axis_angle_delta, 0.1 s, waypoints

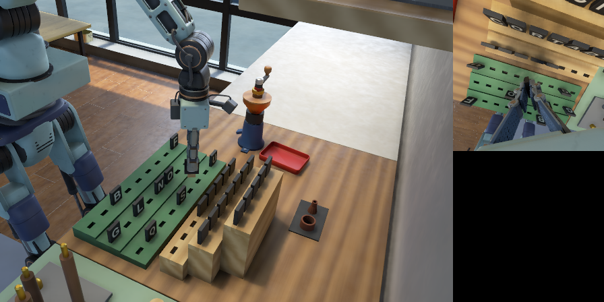R 525 21 157, 0 1 -100, 54 -84 -1, 8. Base. Camera 868 -623 714, -30 76 -58, 91 42 7

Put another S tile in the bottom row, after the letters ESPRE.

position: 1.9 -2.2 -0.4; rotation: -0.01 0.02 -1.00 26.7; gripper: 0.1
